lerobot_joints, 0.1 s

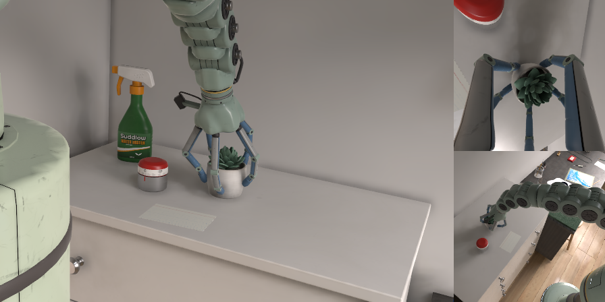R joints 13 29 -11 6 -3 15 70, 769 39 42, 40 2 -92, 48 -86 19, 78, tips 0 -42 191, 43 -14 191, 29 39 191, -27 37 191, -41 -13 191. Torso joints 357. Camera -255 -397 431, 88 38 -29, 41 -91 8
{"j1.pos": 13.3, "j2.pos": 29.4, "j3.pos": -11.5, "j4.pos": 6.2, "j5.pos": -2.8, "j6.pos": 14.6, "j7.pos": 70.4, "grip.pos": 43, "thumb_x.pos": 0.0, "thumb_y.pos": -41.7, "thumb_z.pos": 190.9, "index_x.pos": 43.4, "index_y.pos": -14.1, "index_z.pos": 190.8, "middle_x.pos": 28.5, "middle_y.pos": 39.3, "middle_z.pos": 190.9, "ring_x.pos": -26.7, "ring_y.pos": 36.7, "ring_z.pos": 191.0, "little_x.pos": -41.4, "little_y.pos": -13.4, "little_z.pos": 190.9, "t1.pos": 357.0}

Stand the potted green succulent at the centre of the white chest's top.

{"j1.pos": 13.3, "j2.pos": 29.3, "j3.pos": -11.5, "j4.pos": 6.2, "j5.pos": -2.8, "j6.pos": 14.6, "j7.pos": 70.5, "grip.pos": 35, "thumb_x.pos": 0.0, "thumb_y.pos": -31.6, "thumb_z.pos": 188.9, "index_x.pos": 28.4, "index_y.pos": -9.1, "index_z.pos": 188.8, "middle_x.pos": 20.5, "middle_y.pos": 26.3, "middle_z.pos": 189.0, "ring_x.pos": -17.7, "ring_y.pos": 24.7, "ring_z.pos": 189.0, "little_x.pos": -27.4, "little_y.pos": -10.4, "little_z.pos": 188.9, "t1.pos": 357.0}
